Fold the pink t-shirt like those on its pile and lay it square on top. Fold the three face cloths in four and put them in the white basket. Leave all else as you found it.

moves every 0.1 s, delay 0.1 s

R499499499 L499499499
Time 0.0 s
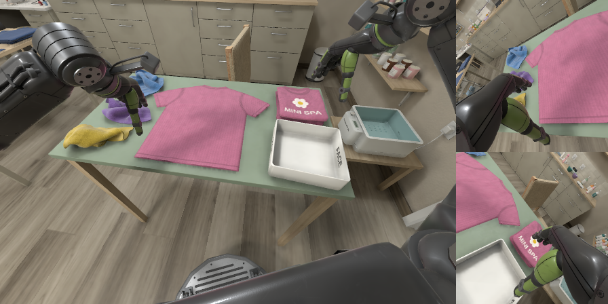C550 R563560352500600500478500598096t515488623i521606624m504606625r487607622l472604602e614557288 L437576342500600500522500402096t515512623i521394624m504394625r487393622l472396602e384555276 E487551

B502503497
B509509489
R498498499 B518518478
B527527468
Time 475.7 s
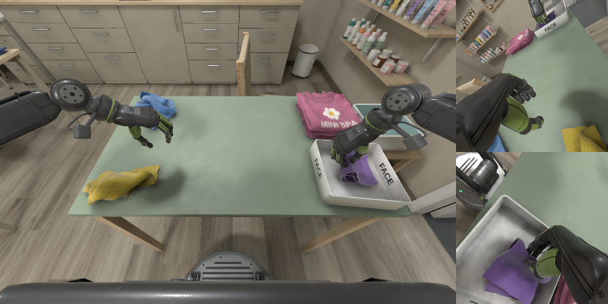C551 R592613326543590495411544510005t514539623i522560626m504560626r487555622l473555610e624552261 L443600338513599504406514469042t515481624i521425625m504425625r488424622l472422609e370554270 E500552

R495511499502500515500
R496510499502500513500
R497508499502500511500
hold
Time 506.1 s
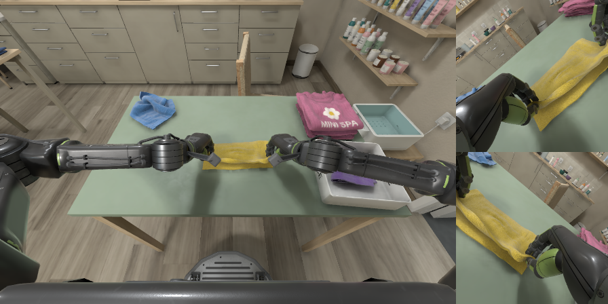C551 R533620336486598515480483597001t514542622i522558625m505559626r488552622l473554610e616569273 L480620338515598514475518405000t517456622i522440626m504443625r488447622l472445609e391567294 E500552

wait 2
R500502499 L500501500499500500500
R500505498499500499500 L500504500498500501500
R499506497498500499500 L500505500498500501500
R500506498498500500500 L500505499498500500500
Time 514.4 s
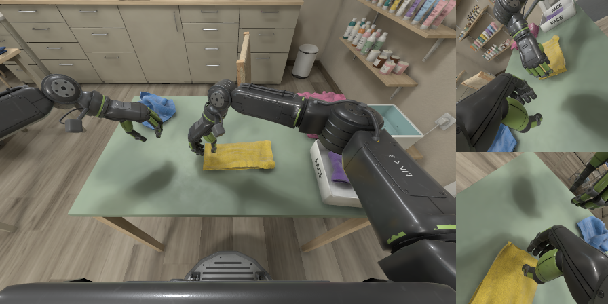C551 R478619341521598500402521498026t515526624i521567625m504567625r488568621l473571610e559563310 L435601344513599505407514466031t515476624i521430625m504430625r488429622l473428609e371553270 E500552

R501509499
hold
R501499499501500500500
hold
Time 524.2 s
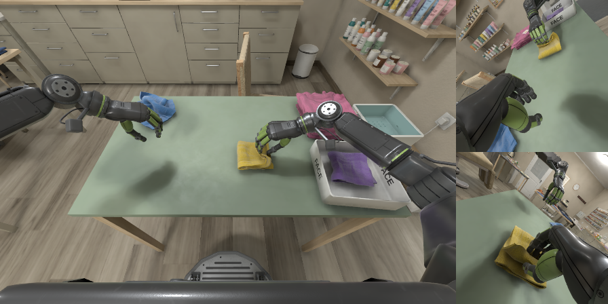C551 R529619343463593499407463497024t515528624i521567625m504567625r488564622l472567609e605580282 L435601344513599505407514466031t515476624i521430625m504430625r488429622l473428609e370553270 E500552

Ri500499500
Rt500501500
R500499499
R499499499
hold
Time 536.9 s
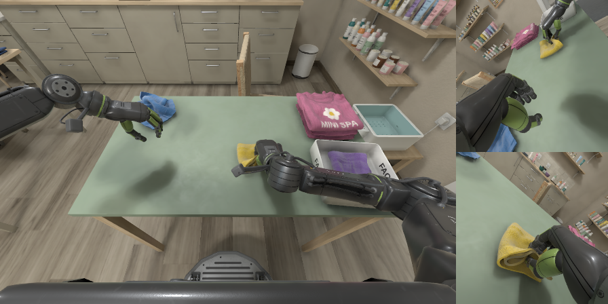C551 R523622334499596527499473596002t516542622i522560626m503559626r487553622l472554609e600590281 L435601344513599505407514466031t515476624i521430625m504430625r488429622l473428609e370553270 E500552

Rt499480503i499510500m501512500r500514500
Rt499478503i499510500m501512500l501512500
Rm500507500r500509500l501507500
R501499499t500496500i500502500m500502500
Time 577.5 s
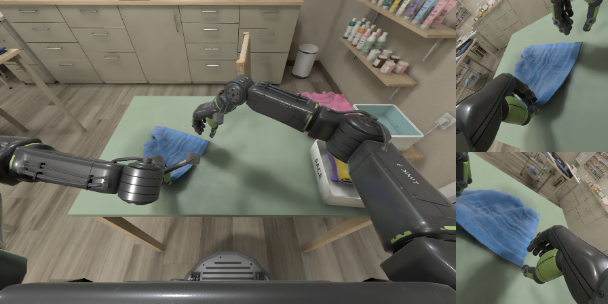C551 R476613358495600502408495538028t515525625i521568625m504568625r488569622l472571610e565568308 L451617313504600506548503412001t517458623i520442625m504443625r488447622l473445609e386557290 E500552

R495523499500501500500
R497521499
R499516498
R501508499
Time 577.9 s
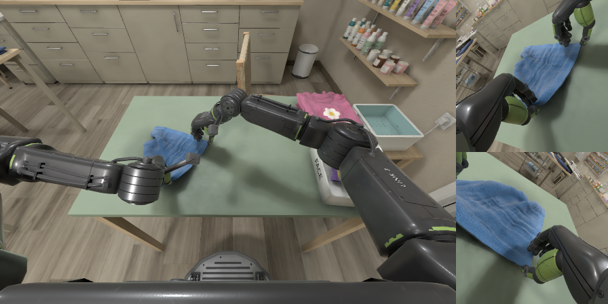C551 R473622358495600502408495540028t515525625i521568625m504568625r488569622l472571610e562573307 L451617313504600506548503412001t517458623i520442625m504443625r488447622l473445609e386557290 E500552

R501502499
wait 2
R501499499
R501500499
R501501499
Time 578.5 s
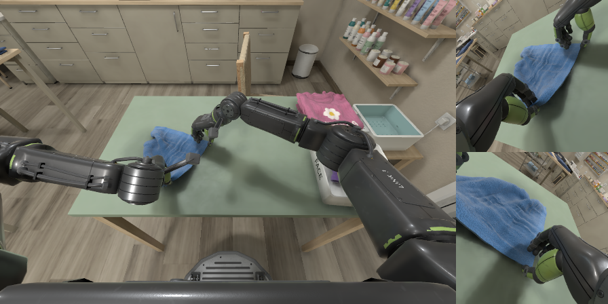C551 R473625358495600502408495540028t515525625i521568625m504568625r488569622l472571610e561575307 L451617313505600506548503412001t517458623i520442625m504443625r488447622l473445609e386557290 E500552

R501502499
hold
R501501499
R501502499m499501500
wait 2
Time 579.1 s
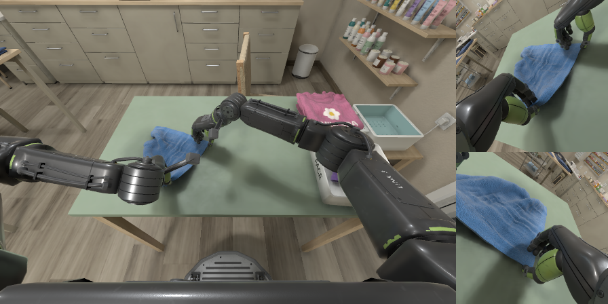C551 R473625358495600502408495540028t515525625i521568625m504568625r488569622l472571610e561575307 L451617313504600506548503412001t517458623i520442625m504443625r488447622l473445609e386557290 E500552

Rt500505499i500499500m500499500r500494500l501494500
R500501499t501512497i500496499m500498499
Rt502519495i500492498m500496499
Rt502517495i500492498m500496499
R501501499t501509498r500499500l500499500
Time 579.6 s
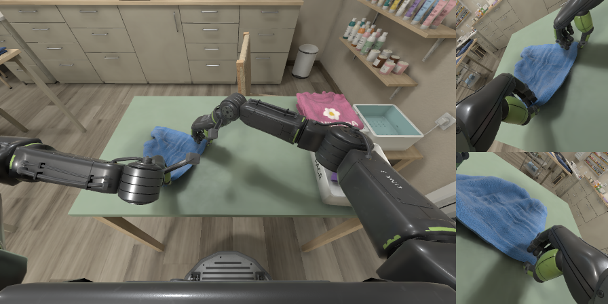C551 R473626358495600502408495540015t516535622i521565624m504566624r488564622l473566610e561575307 L451617313505600506548503412001t517458623i520442625m504443625r488447622l473445609e386557290 E500552

Rt500501500i500497500r500498500l500498500
R502501499t499496502i500500501m500499501
Rt499495502r500497500l500497500
R502502499t499494502i500501501
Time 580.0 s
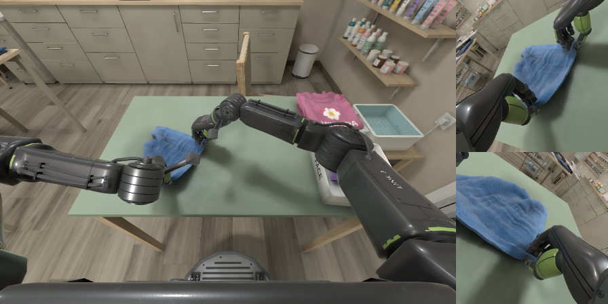C551 R473626358495600502408495540006t516541621i521561624m504563624r488562622l473564610e561576307 L451617313505600506548503412001t517458623i520442625m504443625r488447622l473445609e386557290 E500552

Rr500498500l500498500
R501502499t499496501
R501502500t499496501i500502501r500501500l500501500
Rt500498501m500501501r500499500l500499500
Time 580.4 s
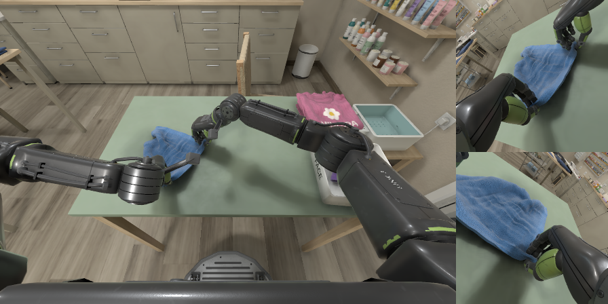C551 R473626358495600502408494540011t515535623i521560624m504563624r488560622l473561610e561576307 L451617313504600506548503412001t517458623i520442625m504443625r488447622l473445609e386557291 E500552

R501502500t500504499i500499500m500500501
R500501500t500501501i500499501m500497501r500499500l500499500
Rt500502500i500501501m500501501r500499500l500499500
Rt501510497i500496499m500498499r500498500l500498500
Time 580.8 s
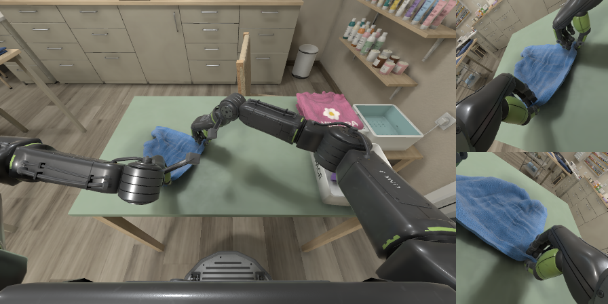C551 R472626359495600502408494540008t515536623i521559624m504561625r488559622l473561610e560576307 L451617313504600506548503412001t517458623i520442625m504443625r488447622l473445609e386557291 E500552

Rt502520492i500491497m500495498r500497500l500497500
R501502499t502522491i500489496
hold
R501501499m500497499r500499500
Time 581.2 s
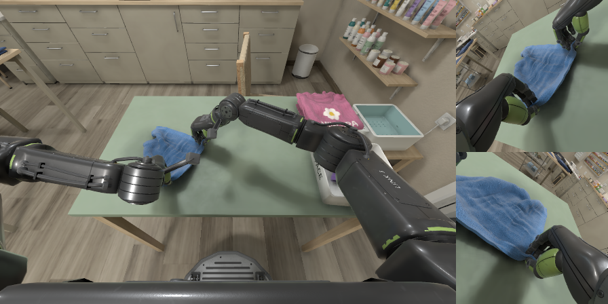C551 R472626359495600502408494540000t516542622i521558624m504557623r488556622l472558610e560576307 L451617313504600506548503412001t517458623i520442625m504443625r488447622l473445609e386557290 E500552

R500501499t502518492i499489496r500499500l500499500
hold
Rm501497499r500499500
Ri499488496l500499500
Rt502518492
Rm500497499
Rt502519492r500499500
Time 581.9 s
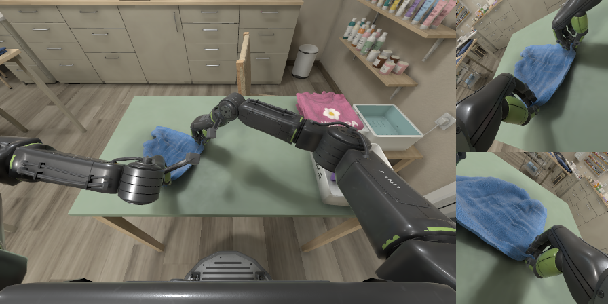C551 R472626359495600502408495540000t516542622i521558625m504556624r488554622l472556610e560576307 L451617313504600506548503412001t517458623i520442625m504443625r488447622l473445609e386557291 E500552

hold
Rm500496499l500499500
Ri499487496
R502500499500501500500t502519491 L500498501500501500500
R504496498500503500500t502520491i499487495r500499500 L498497504500502500500
R507490496500505500500m500496498l500499500 L496495507500504500500
R510482495500506501500 L495492509499507500500
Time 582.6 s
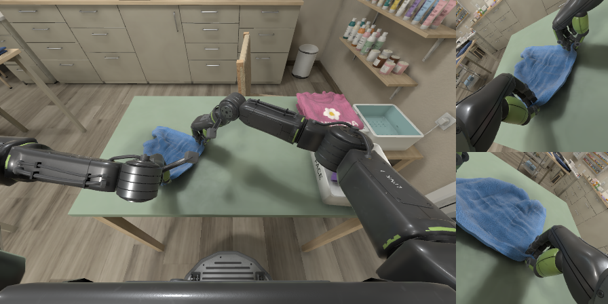C551 R473625358495600502410495542000t516542623i521557625m504556624r488553622l472555610e561575307 L450616314505600506546503411001t517458623i520442625m504443625r488447622l473445609e385557289 E500552

R513475493500508501500i499486495r500499500 L494489512499509499500
R516471491500511501500 L493485515499511499500
R517469490500512502500 L494481516499512499500
R517468489500513503500t502521491 L497478515501511499500
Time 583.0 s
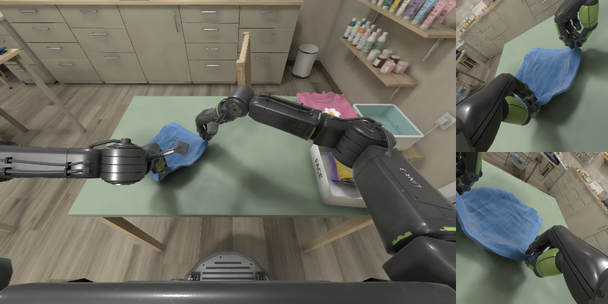C551 R478614355494600503417493555000t516542623i521557625m504556624r488552622l472554610e569571307 L447611320506600503532501405001t517458623i520442625m504443625r488447622l473445609e378553282 E500552

R517469488500513503500m500495499 L500475514502511500500
R517469487500513503500e521486496 L500471514502510500500
R517469486500513503500r500499500l500499500 L500469513503509500500
R517469486500513503500t503521490i499485494m501494497 L500467511503510499500
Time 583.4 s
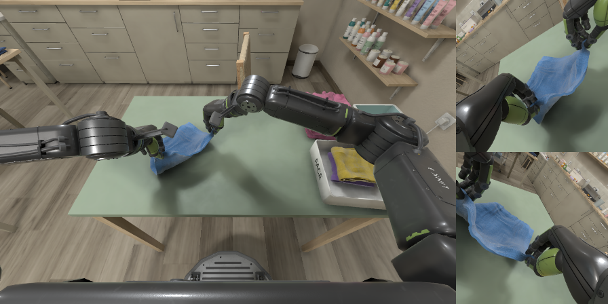C551 R484602351490599505428489568000t515543623i521558626m504556625r488552622l472554610e579566305 L447602326507600504518503402001t517458623i520442625m504443625r488447622l473445609e374548277 E500552

R518470486500513503500 L501467509503510499500e494487489
R519470486500513502500 L501468506503509500500
R519470486500512502500 L503468504503509500500
R518468486501511502500 L507468502503508499500
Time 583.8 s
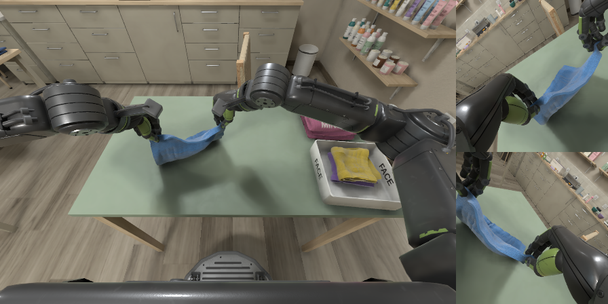C551 R493588344487599508445486582000t515543623i521558626m504556625r488551622l472553610e586561303 L447586331508599508502507400001t518458623i520442625m504443625r488447622l473445609e372543273 E500552

R519468486501510502500 L512468501504507499500
R520468486501509502500 L516468500504507499500
R521469486501509502500 L520470500503506499500
R521470486501510502500t503521490 L523473500503506499500
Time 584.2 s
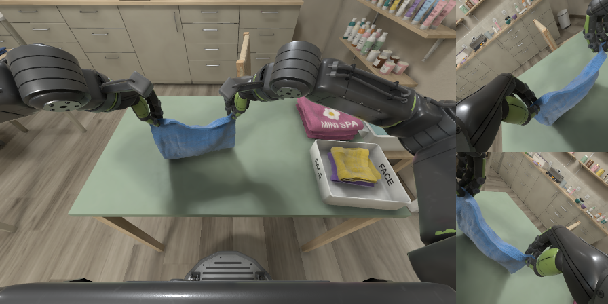C551 R500576339485598512457483589000t515543623i521558626m504556625r488551622l472553610e591555300 L451574332511599511492512401001t518458623i520442625m504443624r488447622l473445609e373539273 E500552

R522474486502509502500e514484491 L524476499504506499500e511486512
R524479487502509502500 L524481498504506499500e511486511
R527484487501508501500 L525485497504505500500
R529487488501505501500 L527488496504504499500
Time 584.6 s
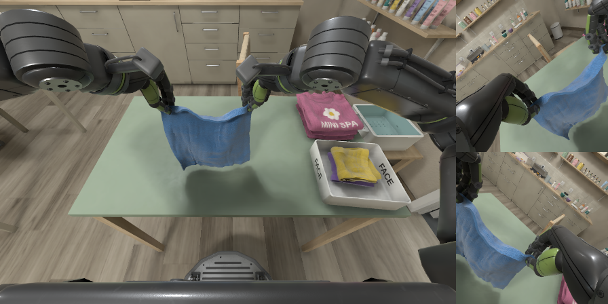C551 R511564333484597517472479594000t515543623i521558626m504556625r488551622l472553610e598549296 L462563332514598516483518403001t518458623i520442625m504443624r488447622l473445609e377533278 E500552

R531489488502504500500 L529490495503503499500
R533490489502504500500 L530492494503502499500
R532492490502503500500 L529493493503502499500
R529495491501503501500 L526495492503502499500
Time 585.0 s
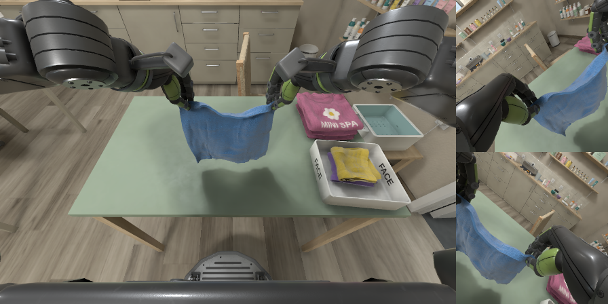C551 R524560329485597521479476595000t515543623i521558626m504556625r488551622l472553610e607548288 L475559330516597520479523405001t518458623i520441625m504443624r488447622l473445609e385529286 E500552

R522497493501502501500 L520497493502502500500
R516498495501501500500 L515498495502501500500
R509499497 L509499497
R503499498500501499500 Le503496501
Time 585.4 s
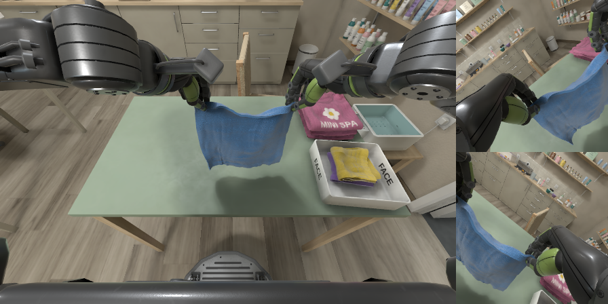C551 R533559326484596523481474595000t515543623i521558626m504556625r488551622l472553610e615549278 L482558328516596522477526406001t518458623i520441625m504443624r488447622l473445609e392526291 E500552

R500499499
hold
L499499499
hold
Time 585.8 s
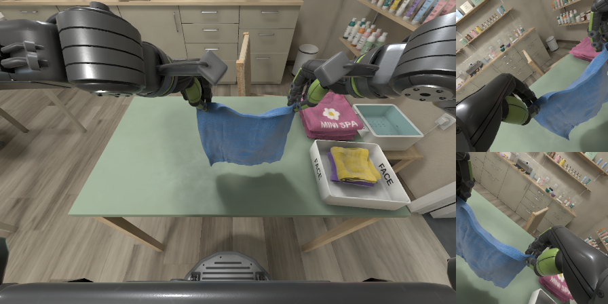C551 R534559326485596523482474595000t515543623i521558626m504556625r488551622l472553610e616549277 L483559328516596523477526406001t518458623i520441625m504443624r488447622l473445609e393525292 E500552

hold
R499499499 L499499499
hold
hold
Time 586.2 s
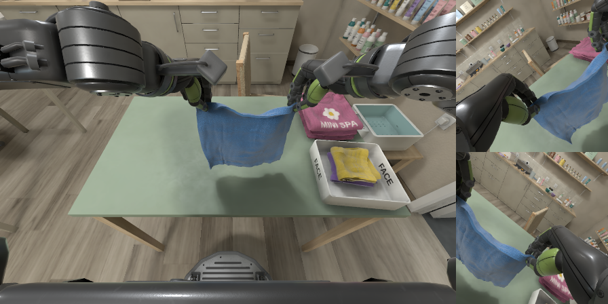C551 R534559326485596523482474595000t515543623i521558626m504556625r488551622l472553610e616549277 L483559328516596523477526406001t518458623i520441625m504443624r488447622l473445609e393525292 E500552

R499498499
hold
hold
hold
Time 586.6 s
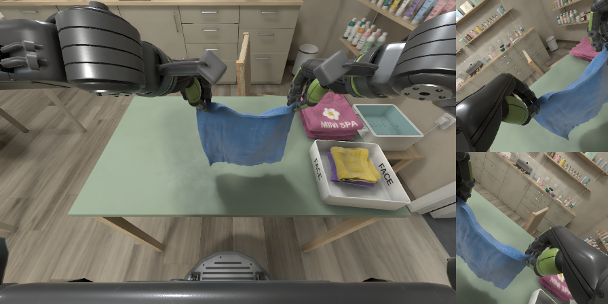C551 R534559326485596523482474595000t515543623i521558626m504556625r488551622l472553610e616549277 L483559328516596523477526406001t518458623i520441625m504443624r488447622l473445609e393525292 E500552

hold
hold
hold
hold
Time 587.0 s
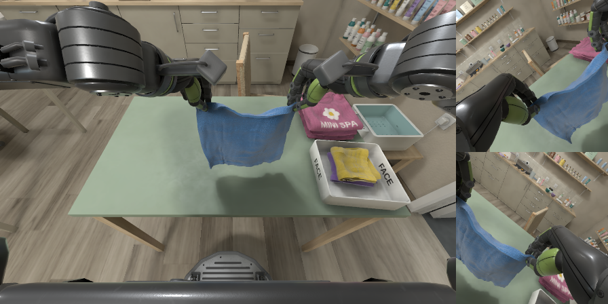C551 R534559326485596523482474595000t515543623i521558626m504556625r488551622l472553610e616549277 L483559328516596523477526406001t518458623i520441625m504443624r488447622l473445609e393525292 E500552

hold
R500503498500500501500 L499502498
R501506496 L498506497
R501509496 L497510496500501500500
